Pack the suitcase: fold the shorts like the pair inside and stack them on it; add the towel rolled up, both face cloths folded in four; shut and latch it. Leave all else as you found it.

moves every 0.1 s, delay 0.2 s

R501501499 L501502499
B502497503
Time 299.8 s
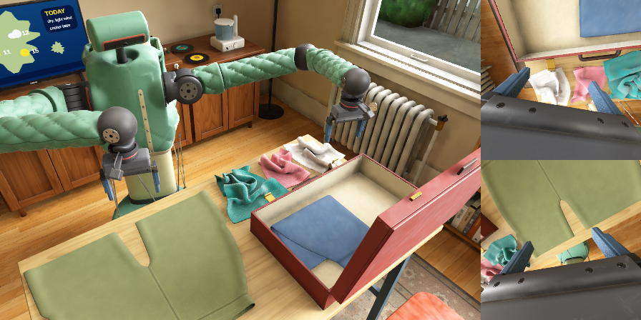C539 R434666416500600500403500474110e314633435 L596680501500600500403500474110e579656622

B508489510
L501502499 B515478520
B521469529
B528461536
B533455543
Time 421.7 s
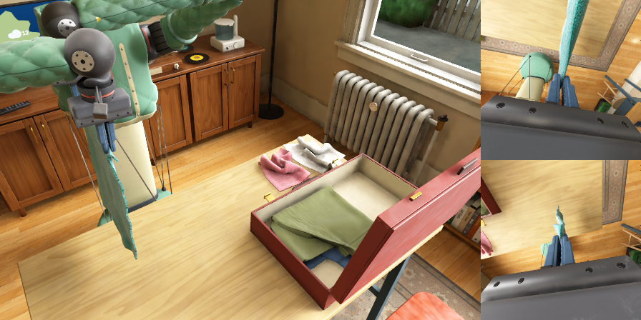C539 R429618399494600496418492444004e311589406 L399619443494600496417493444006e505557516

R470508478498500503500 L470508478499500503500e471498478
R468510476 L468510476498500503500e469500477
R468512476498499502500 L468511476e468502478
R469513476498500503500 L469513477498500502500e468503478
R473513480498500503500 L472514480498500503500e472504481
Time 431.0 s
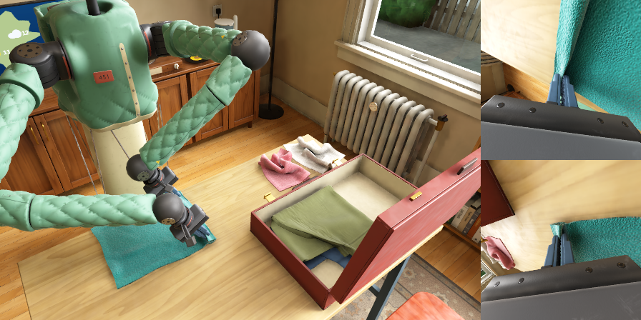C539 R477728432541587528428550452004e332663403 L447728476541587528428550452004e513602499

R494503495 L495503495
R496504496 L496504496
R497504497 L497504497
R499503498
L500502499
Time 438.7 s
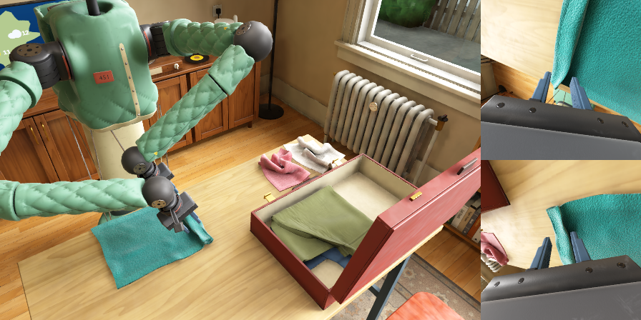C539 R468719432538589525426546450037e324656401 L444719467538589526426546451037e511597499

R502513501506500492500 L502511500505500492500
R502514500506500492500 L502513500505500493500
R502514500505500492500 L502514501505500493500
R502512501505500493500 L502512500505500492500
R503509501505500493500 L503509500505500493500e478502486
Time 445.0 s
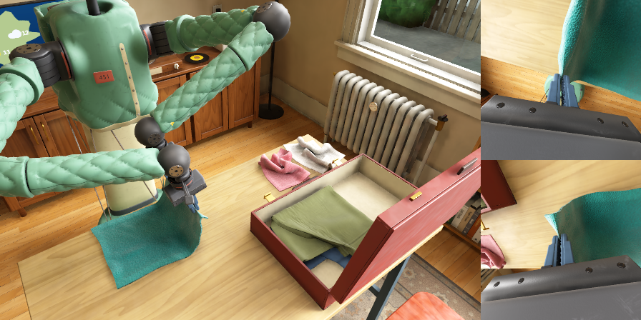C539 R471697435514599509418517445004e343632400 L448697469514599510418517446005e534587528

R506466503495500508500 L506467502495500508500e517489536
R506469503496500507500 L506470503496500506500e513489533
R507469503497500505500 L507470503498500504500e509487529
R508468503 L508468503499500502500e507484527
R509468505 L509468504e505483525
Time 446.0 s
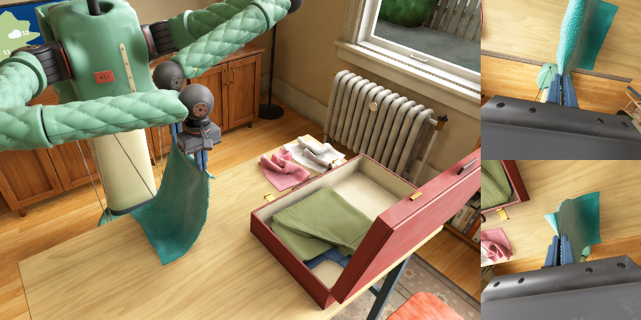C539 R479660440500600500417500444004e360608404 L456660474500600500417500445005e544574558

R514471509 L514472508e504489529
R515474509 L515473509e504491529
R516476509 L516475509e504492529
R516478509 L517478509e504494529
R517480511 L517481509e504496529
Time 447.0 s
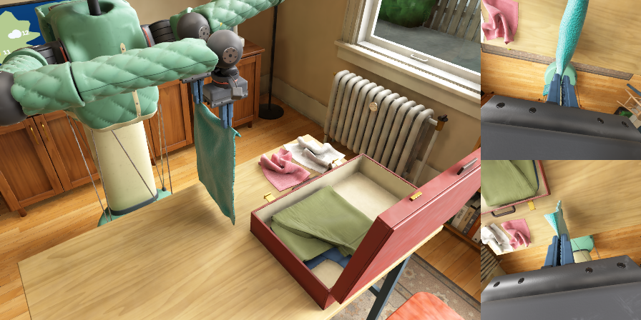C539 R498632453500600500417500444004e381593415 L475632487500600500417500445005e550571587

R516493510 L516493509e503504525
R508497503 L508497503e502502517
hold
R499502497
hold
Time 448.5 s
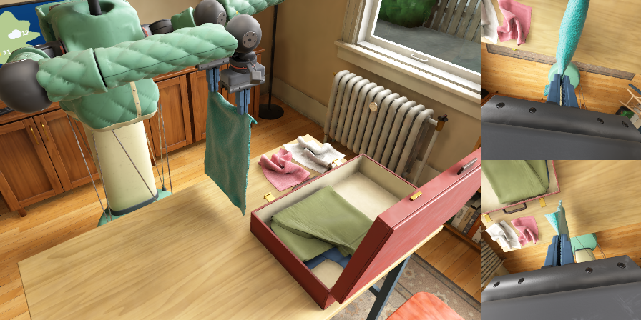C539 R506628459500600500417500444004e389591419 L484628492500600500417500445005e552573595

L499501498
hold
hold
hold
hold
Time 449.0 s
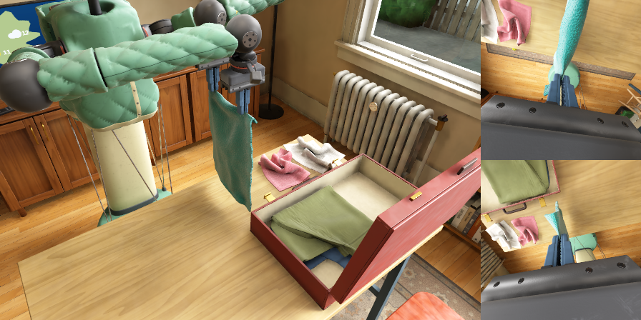C539 R506628459500600500417500444004e389591419 L484628492500600500417500445005e552573595

hold
hold
hold
hold
hold
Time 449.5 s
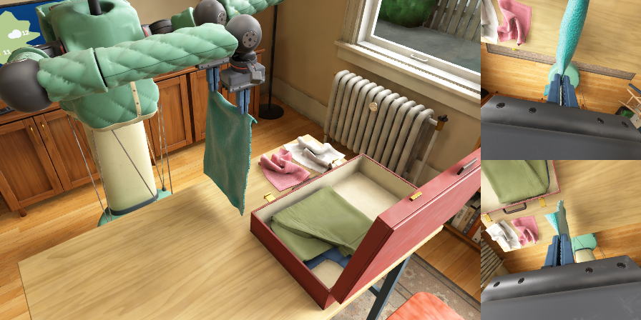C539 R506628459500600500417500444004e389591419 L484628492500600500417500445005e552573595

hold
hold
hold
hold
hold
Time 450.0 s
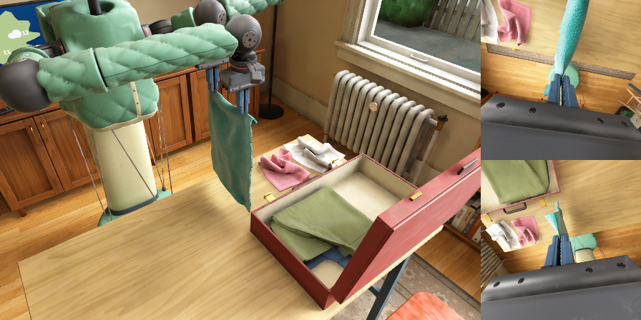C539 R506628459500600500417500444004e389591419 L484628492500600500417500445005e552573595

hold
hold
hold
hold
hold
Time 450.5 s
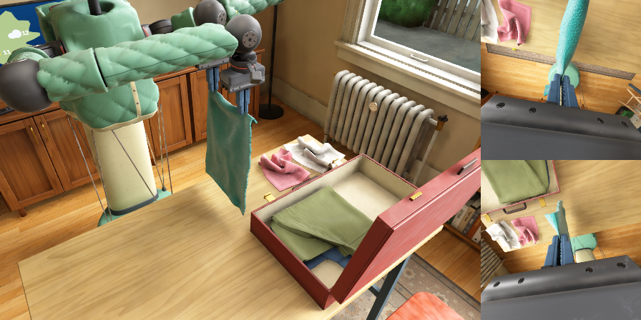C539 R506628459500600500417500444004e389591419 L484628492500600500417500445005e552573595

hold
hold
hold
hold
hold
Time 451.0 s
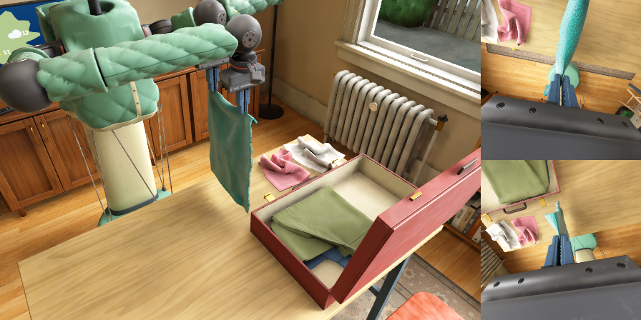C539 R506628459500600500417500444004e389591419 L484628492500600500417500445005e552573595

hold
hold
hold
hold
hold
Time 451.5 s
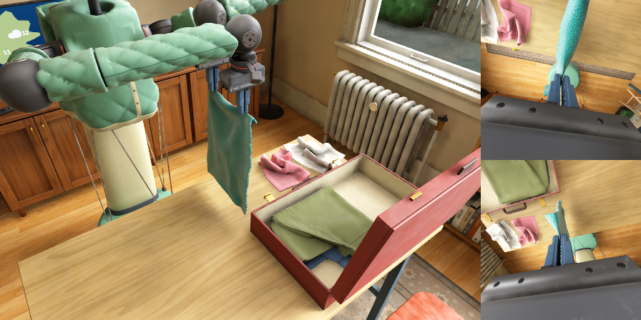C539 R506628459500600500417500444004e389591419 L484628492500600500417500445005e552573595

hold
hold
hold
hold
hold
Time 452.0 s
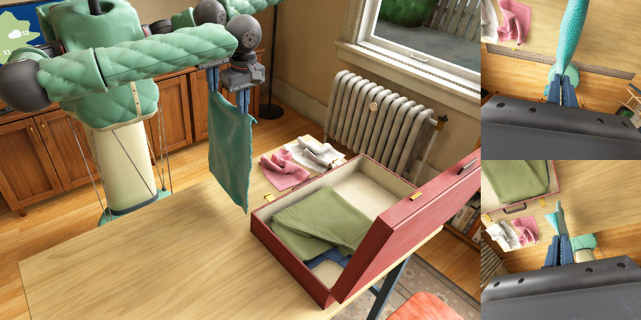C539 R506628459500600500417500444004e389591419 L484628492500600500417500445005e552573595

R503506500502500498500 L503506501502500498500
R506511502504500495500 L505511504503500495500
R506517501505500493500 L505516503505500492500
R504520500506501491500 L503520501506500491500
R496523495505501492500 L494523495505500493500e494491484
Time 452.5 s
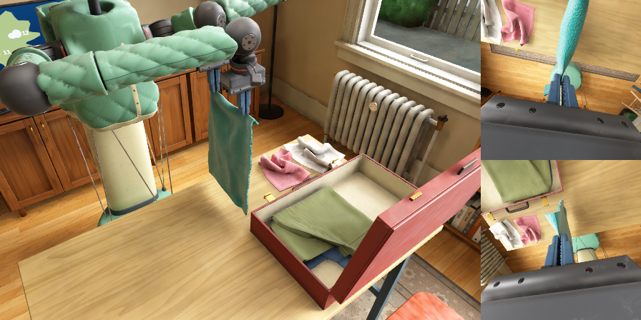C539 R508631460505600504417506444004e387596417 L485631494505600503417506445005e551572593

R487524489504500494500 L487524490504500494500
R482524486503500496500 L482523487503500496500
R481522485503500497500 L480523486502500497500
R481522486502500498500 L481522486502500498500
R481521486502500498500 L481520486501500498500e490493473
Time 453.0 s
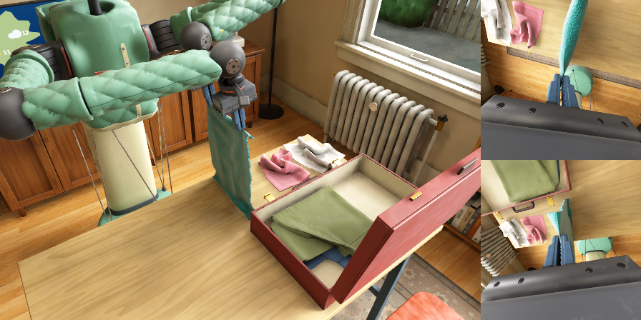C539 R503643456516598510418519446004e375607409 L480642490516598511418520446005e548569577

R480520486501500498500 L480519485501500498500e489493472
R480518485501500498500 L479518484e489495472
R479519484 L479519484501500499500
R479520484502500499500 L479520485
R480520485 L480519485501500499500
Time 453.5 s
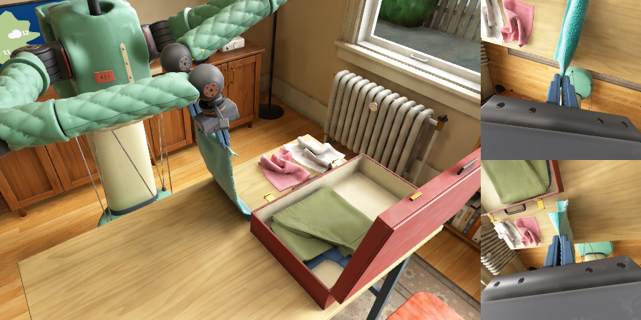C539 R492653449520597513419523446004e361615404 L469653483520597513419524446005e542568559

R480521485501500498500 L480520485501500499500
R481520486 L481520485
R481520485501500499500 L481521486501500499500e485499472
R481521486 L481521486e483499471
R481522486501500499500 L481521485500500499500
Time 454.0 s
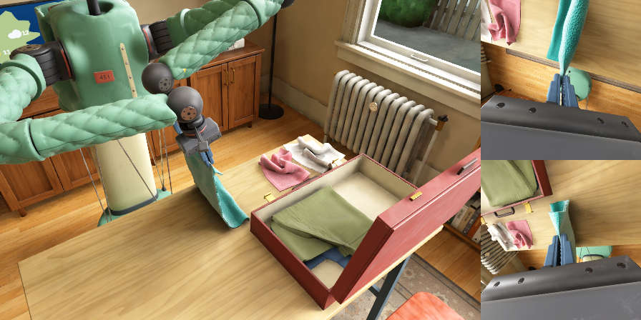C539 R481663441522597514420526446004e348622400 L458663476522597515420526446005e535571542

R481522486 L481522486500500499500
R482522486501500499500 L482522486
R482521486501500499500e473508498 L482521486501500499500
R482521486501500499500e472506498 L482521487
R482522486501500499500e472506500 L481521487
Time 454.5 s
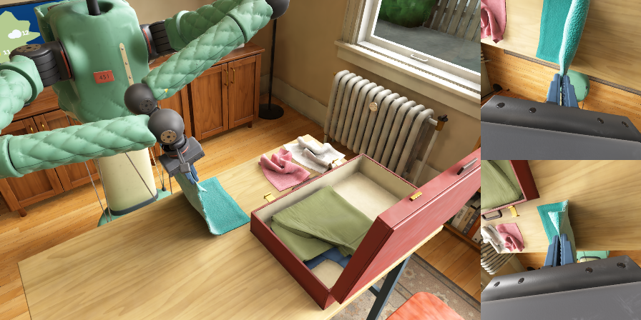C539 R470674434524596516420528447004e335629399 L447674468524596516420528446005e527575526

R483521487 L482521486500500499500
R482521486501500499500 L482522486
R482521487 L483520486e481505477
R482522487500500500500 L482521487e481506478
R482521486499500501500 L481521486499500501500e482508479
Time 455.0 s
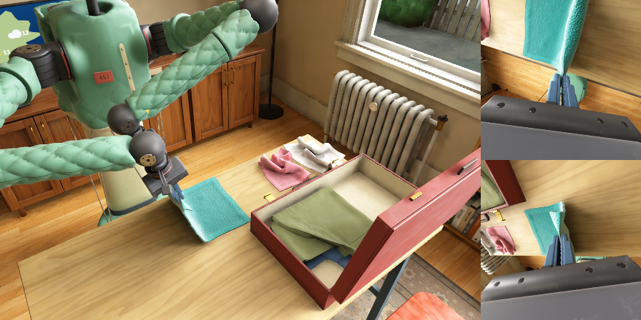C539 R459685427525595517421531447004e322635399 L436685461525595517421530447005e517581512

R482520486 L482521486e484510480
R481521486499500501500 L482521486499500502500e483511480
R481521486499500502500 L481521486
R481521485 L481521486
R482520486500500501500 L481519486499500501500
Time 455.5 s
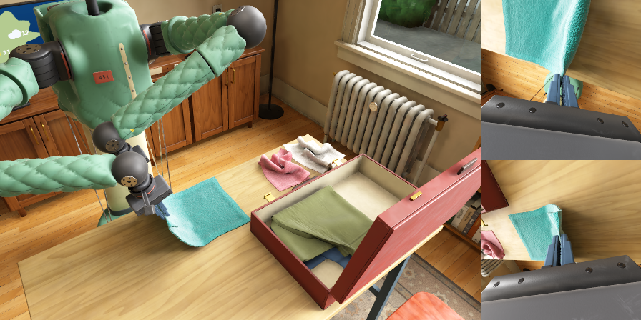C539 R448696420524596516420528447004e311638400 L425695454524596516421528446005e508588500

R481520486499500501500 L481520486499500502500
R481520486499500501500 L480520486499500502500
R480519485499500502500 L481519485498500502500e480509484
R478521483497500505500 L478520484496501505500e483511486
R475522482495500508500 L476521482495500508500e489516489
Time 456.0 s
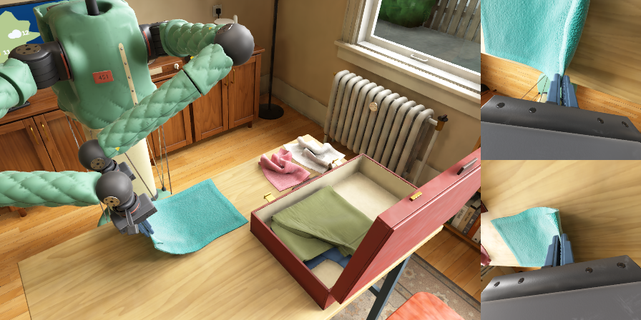C539 R437706412522597514420526447004e301642402 L414706446522597515420526446005e499597491

R476521482494500509500 L475521482494500509500
R477519483494500509500 L477519482493500509500
R482515487493500510500e496490500 L482515487493500510500
R487511491493500511500e501491499 L487511491493500511500
R492508493492500511500e507491498 L492508494493500511500
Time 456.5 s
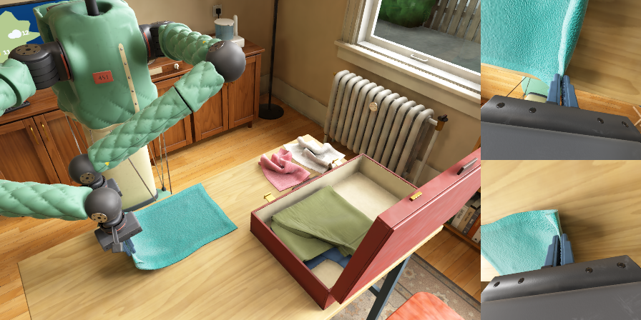C539 R423716403508600505417509445004e298641403 L400716437508600505417509444005e497608487

R494507494492500512500e511490497 L494507494492500511500
R495505495492500512500e513492497 L494507495492500512500
R496504496492500512500e514492497 L495504495492500512500
R497503497493500510500e510494498 L497503497493500510500
R498502498495500507500 L499502499495500507500
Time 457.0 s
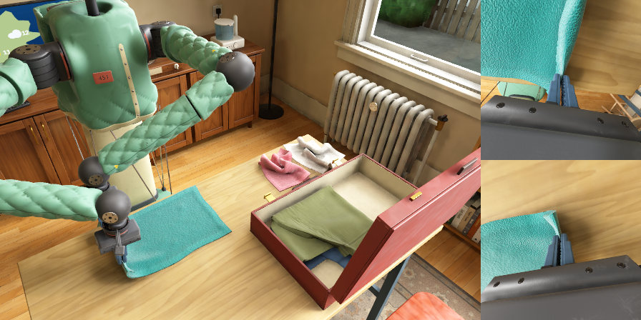C539 R418719399487599491418484445004e306638401 L395719433487599491418484445005e506617492

R499501499498500504500
L500502500499500502500
hold
hold
hold
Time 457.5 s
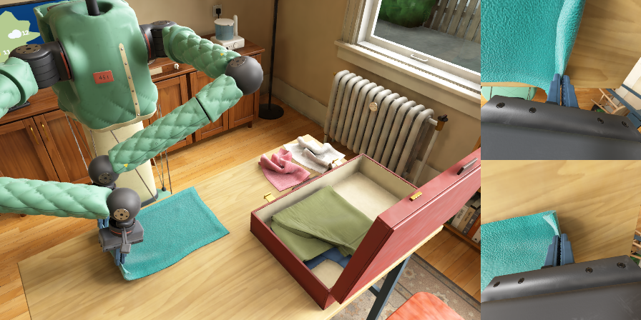C539 R417720399478597486420474446004e309637400 L394720433478596485420473446005e510619494

hold
hold
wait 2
R501502499498500503500 L502501499499500502500
R501502499496500505500 L501501499497500505500
R502501499495500508500 L501501500495500508500
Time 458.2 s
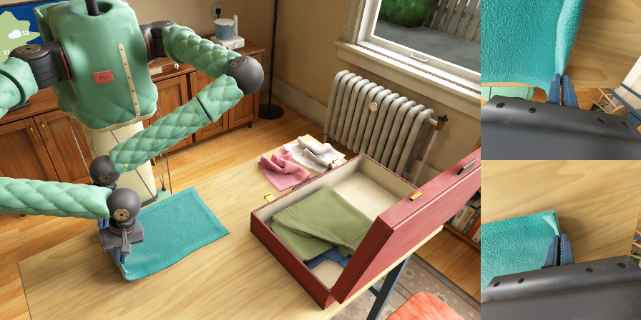C539 R417720399477596485420473447004e310637400 L394720433477596484420472446005e511620494

R502500499494500510500 L501501500494500509500
R501501499493500511500 L502501499493500510500e516510513
R501501500492500511500 L501502500493501511500
R501501500492500511500 L501502500493500511500
R502502501493500511500e524485499 L502501500493500510500
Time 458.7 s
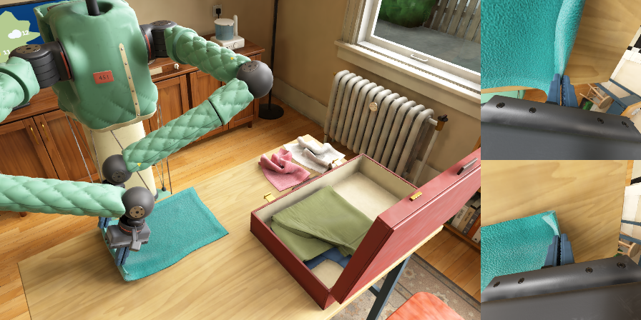C539 R417720399461588474426453451004e321635399 L394720433461588474426453451005e520627502

R503502501493500510500e529475500 L503502500493500510500
R504502500493500511500e533473501 L504502500493500511500
R504502501493500511500e535474503 L503502501493500511500
R504502501493500511500e530484503 L503502502493500511500
R504502501493500511500e526493503 L504503502493500511500
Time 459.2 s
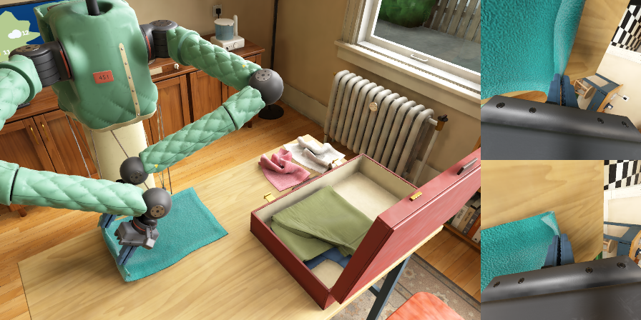C539 R418720399445575463438434458004e339625399 L395720433445575463437434458005e529639511

R504502502493500510500e530487505 L504502501493500510500
R505505503494500508500e527485505 L504505502495500508500
R506505503496500506500e523490505 L506505503496500506500
R507505503498500503500e517494504 L507505503
R507508504499500502500 L507509504499500502500
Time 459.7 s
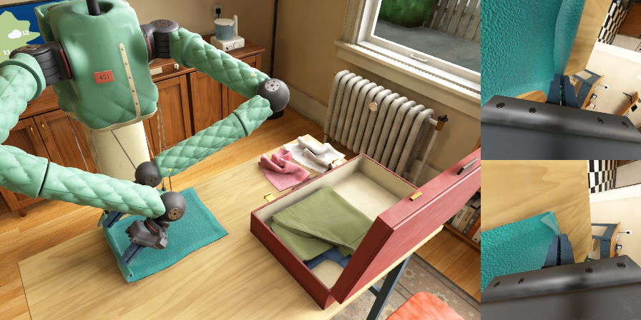C539 R420721401434561456449421467003e355621402 L397720435434561456449421466005e536651521

R507507503 L507506503499500502500
R505507502499500501500 L505506502
L503504500
hold
hold
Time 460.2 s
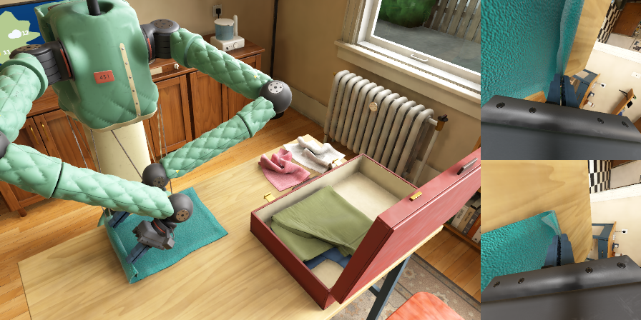C539 R423723402433559455451419468003e360622403 L400723437433559455451420467005e538654525

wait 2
R502503500 L502503500
R503504501 L503504501
R504505502500499501500 L504505502500500501500
R505506503 L504506502
R505507503 L505507503
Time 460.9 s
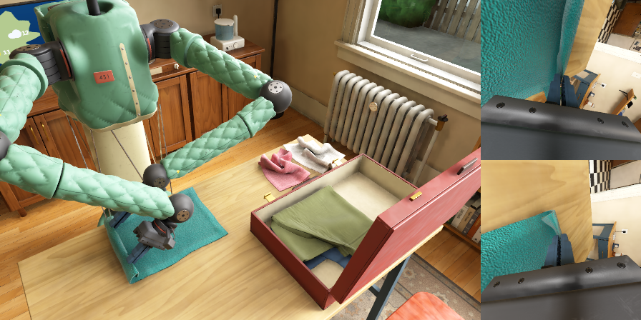C539 R423724403433559455451419468003e361623403 L400724437433559455451420467005e538654526

R505507502 L505507503
R505507502 L505507502
R505507502 L505507502
R505507502 L505507502
R505506502 L504507502
